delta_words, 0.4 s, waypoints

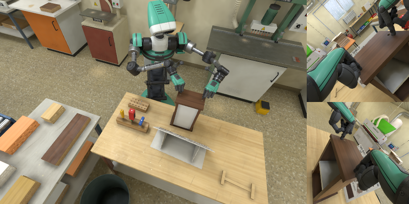R 226 855 747, 17 95 -27, 49 -32 -81, 0, tips 21 44 80, 17 47 124, 6 44 74, -10 40 66, -22 39 60. L 385 855 694, -20 95 -26, 59 33 74, 0, tips 21 -44 81, 17 -47 124, 6 -44 74, -10 -40 66, -22 -39 60. Base. Camera 1209, 2 80 60, 100 -3 0

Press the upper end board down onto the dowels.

R right 1 down 22 near 6 tipaway 1t501500500i500501501m500500500r500500501l500499500 L left 1 down 21 near 5 tipaway 1t500500500i500499501m500500500r500500500l501501501 B500500500
